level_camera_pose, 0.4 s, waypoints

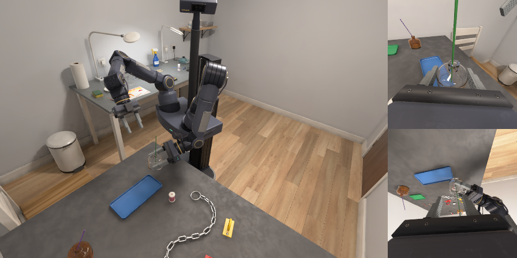R -240 524 701, 42 80 -43, 72 -1 69, 50. L -150 647 620, -87 34 -36, -38 -1 92, 69. Base. Camera 774, 4 59 81, 100 -6 0
R440631425542580457572499569050 L463662405413534464462499592069 B500500500

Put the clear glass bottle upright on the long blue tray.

L452665388419534452449500586059
